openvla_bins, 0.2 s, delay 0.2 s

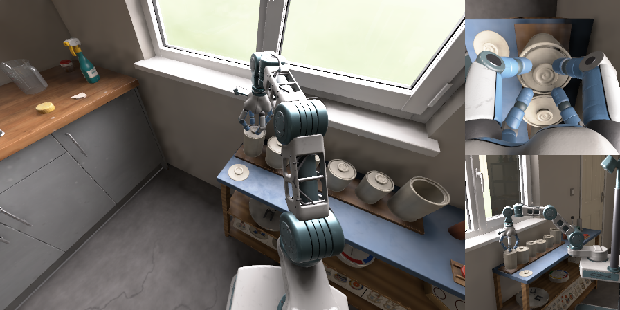R 97 -124 807, -1 66 75, 96 -20 18, 48, tips 0 -33 157, 32 0 157, 0 34 157, -35 0 158. Base. Camera 1443, 0 -67 -74

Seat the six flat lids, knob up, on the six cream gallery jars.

117 149 115 153 121 135 77 128 128 128 129 128 128 128 128 128 128 128 128 128 128 128
